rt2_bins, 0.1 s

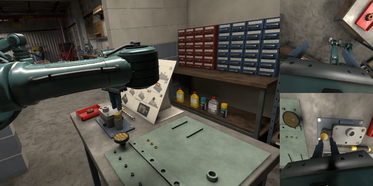R 454 -162 107, 0 0 -100, 10 99 0, 22. L 337 319 213, 0 0 -100, 0 -100 0, 110. Base. Camera 11 -631 376, 75 57 -33, 58 -81 -10

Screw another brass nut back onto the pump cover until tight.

0 125 110 123 128 128 163 204 128 128 128 128 128 128 0 128 128 128
